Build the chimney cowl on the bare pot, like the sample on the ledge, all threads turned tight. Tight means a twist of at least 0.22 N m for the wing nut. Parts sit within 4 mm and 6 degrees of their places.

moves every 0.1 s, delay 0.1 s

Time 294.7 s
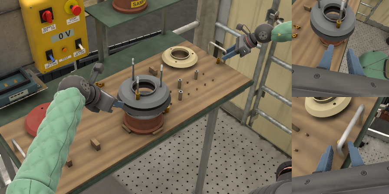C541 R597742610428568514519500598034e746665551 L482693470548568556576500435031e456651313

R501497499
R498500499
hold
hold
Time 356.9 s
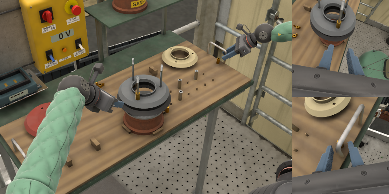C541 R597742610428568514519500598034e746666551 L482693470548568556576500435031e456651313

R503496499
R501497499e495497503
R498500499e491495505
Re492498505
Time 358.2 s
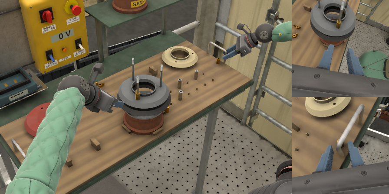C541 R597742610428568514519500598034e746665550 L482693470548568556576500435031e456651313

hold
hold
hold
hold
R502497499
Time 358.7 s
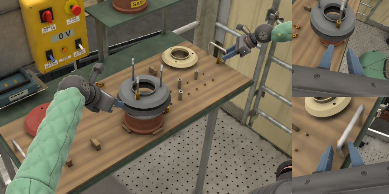C541 R597742610428568514519500598034e746665551 L482693470548568556576500435031e456651313

R503496499
R501497499
R498500499
hold
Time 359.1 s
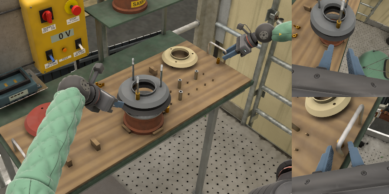C541 R597742610428568514519500598034e746665550 L482693470548568556576500435031e456651313

hold
hold
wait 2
R502497498
R503496498
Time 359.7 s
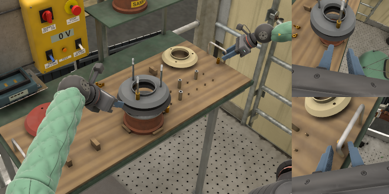C541 R597742610428568514519500598034e746665551 L482693470548568556576500435031e456651313

R501498498
R498500499
R497501499
hold
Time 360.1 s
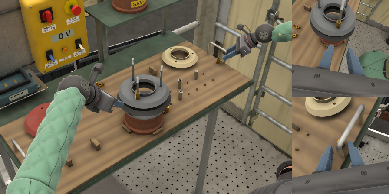C541 R597742610428568514519500598034e746666551 L482693470548568556576500435031e456651313

R500498499
hold
hold
hold
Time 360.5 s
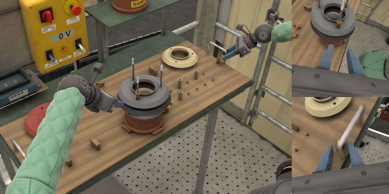C541 R597742610428568514519500598034e746666551 L482693470548568556576500435031e456651313

R502497499
R504495499
R502497499
R498500499
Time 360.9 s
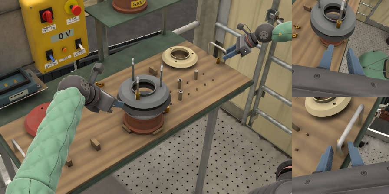C541 R598741610428568514519500598034e746666550 L482693471548568556576500435031e456651313

R497501499
hold
hold
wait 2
R502496499
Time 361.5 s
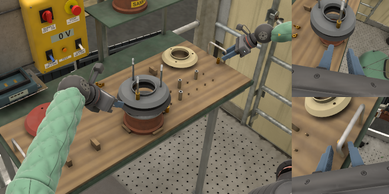C541 R597742610428568514519500598034e746666551 L482693471548568556576500435031e456651313

R503495499
R501498499
R498501499
hold
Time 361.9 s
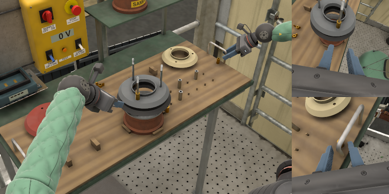C541 R598741610428568514519500598034e746666550 L482693471548568556576500435031e456651313

hold
hold
hold
hold
R502496499
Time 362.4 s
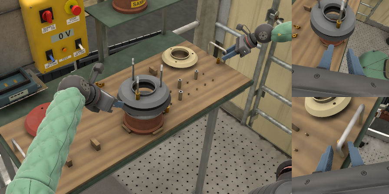C541 R597742610428568514519500598034e746666551 L482693470548568556576500435031e456651313

R503495499
R501497499
R498501499
hold
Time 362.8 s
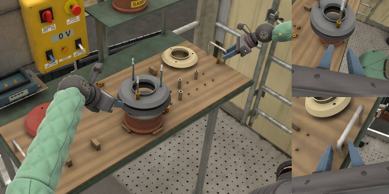C541 R597742610428568514519500598034e746666550 L482693470548568556576500435031e456651313

R499499499
hold
hold
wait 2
R502497499
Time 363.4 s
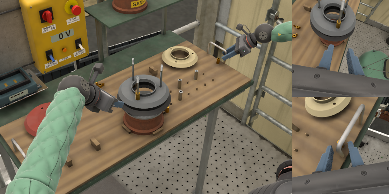C541 R597742610428568514519500598034e746666551 L482693470548568556576500435031e456651313

R503496498
R501497498
R498500499
hold
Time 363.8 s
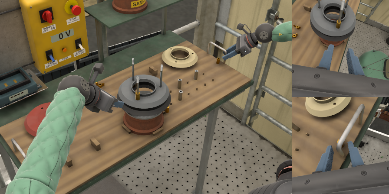C541 R597742610428568514519500598034e746666550 L482693470548568556576500435031e456651313

hold
hold
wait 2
R502497499
R503496499
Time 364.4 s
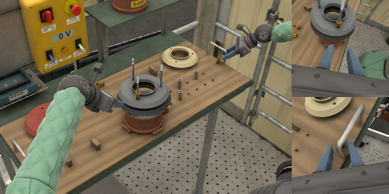C541 R597742610428568514519500598034e746666551 L482693470548568556576500435031e456651313

R501497499
R498500499
hold
hold
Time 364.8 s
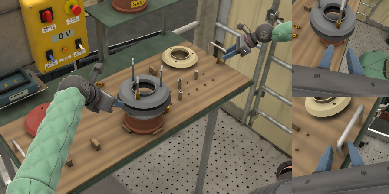C541 R597742610428568514519500598034e746666551 L482693470548568556576500435031e456651313

R500498499
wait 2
R502497499
R503496498
R501497498
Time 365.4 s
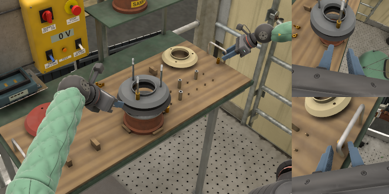C541 R597742610428568514519500598034e746666551 L482693471548568556576500435031e456651313

R498500499
hold
hold
hold
